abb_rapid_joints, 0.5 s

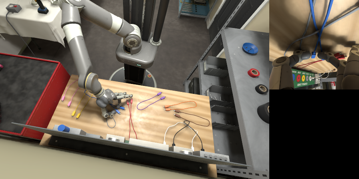R joints 69 49 75 121 -40 47 -155, 531 54 858, 11 49 -87, -94 33 7, 19, tips 0 -22 158, 30 122 159, 0 20 160, -30 125 157. Torso joints 644. Base. Camera 760 216 1666, -45 -11 -89, -30 95 3
MoveAbsJ [69.1,49.0,75.2,120.8,-39.6,47.0,-154.8], vmax, fine, tool0;
g_MoveTo 19.3;
Set_thumb [0.0,-22.4,158.1];
Set_index [30.3,122.3,159.1];
Set_middle [0.0,20.2,159.8];
Set_ring [-30.3,125.0,156.7];
Set_torso [644.1];
Set_base [0.0,0.0,0.0];

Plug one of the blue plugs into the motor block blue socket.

MoveAbsJ [69.5,46.8,75.5,122.8,-38.6,42.5,-150.0], vmax, fine, tool0;
g_MoveTo 19.9;
Set_thumb [0.0,-22.5,158.2];
Set_index [30.3,123.0,157.2];
Set_middle [0.0,20.2,159.9];
Set_ring [-30.3,125.3,156.9];
